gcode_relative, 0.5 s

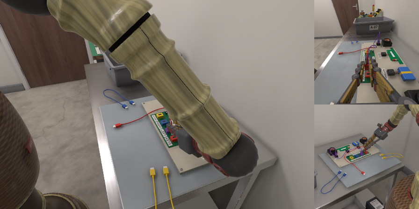R 656 -143 86, -1 87 -50, 100 0 -1, 14. Camera 442 -543 507, 29 75 -59, 93 -36 0

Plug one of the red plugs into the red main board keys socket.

G91 G1 X4.0 Y-1.2 Z-15.0 A0.0 B0.0 C0.0 S0.0
